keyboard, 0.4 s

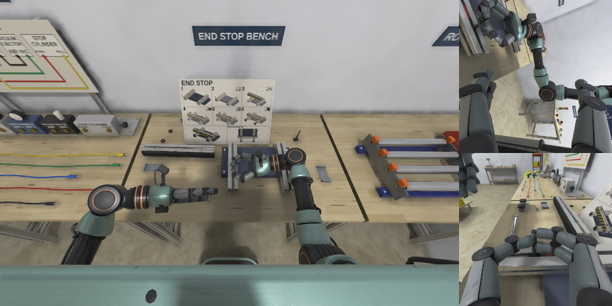R 7 580 344, -96 27 3, 2 -4 100, 1, tips 0 -11 129, 12 8 131, -12 7 131. L -63 462 192, 96 24 16, 28 -91 -30, 126, tips 0 75 145, 12 -74 147, -12 -74 147. Base. Head 0 54. Camera 1539, 0 81 58, 100 0 0

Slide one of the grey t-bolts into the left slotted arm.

R> w6 x1
